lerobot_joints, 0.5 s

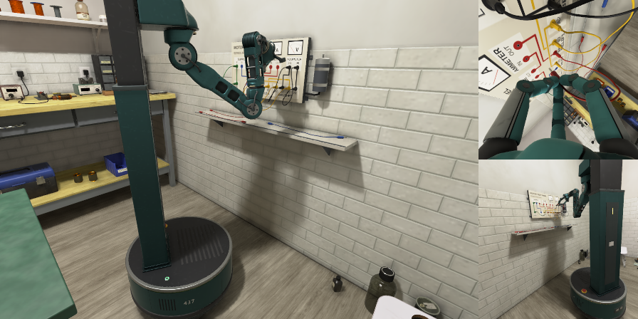R joints 8 47 141 45 -105 -129, 481 141 1110, 28 78 -56, -90 2 -43, 3, tips 0 -8 151, 10 6 152, -9 5 152. Torso joints 518. Base. Camera -40 -1054 1133, 30 88 -37, 95 -32 1
{"j1.pos": 7.6, "j2.pos": 47.2, "j3.pos": 140.6, "j4.pos": 44.9, "j5.pos": -104.7, "j6.pos": -128.7, "grip.pos": 2, "thumb_x.pos": 0.0, "thumb_y.pos": -7.6, "thumb_z.pos": 151.4, "index_x.pos": 10.0, "index_y.pos": 5.8, "index_z.pos": 152.5, "middle_x.pos": -9.0, "middle_y.pos": 5.2, "middle_z.pos": 152.4, "t1.pos": 517.7, "forward.pos": 0.0, "left.pos": 0.0, "turn_left.pos": 0.0}

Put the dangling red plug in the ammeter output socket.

{"j1.pos": -6.7, "j2.pos": 45.9, "j3.pos": 138.0, "j4.pos": 20.7, "j5.pos": -93.6, "j6.pos": -153.4, "grip.pos": 0, "thumb_x.pos": 0.0, "thumb_y.pos": -4.3, "thumb_z.pos": 149.7, "index_x.pos": 2.6, "index_y.pos": 1.7, "index_z.pos": 148.7, "middle_x.pos": -1.3, "middle_y.pos": 0.5, "middle_z.pos": 148.3, "t1.pos": 517.7, "forward.pos": 0.0, "left.pos": 0.0, "turn_left.pos": 0.0}
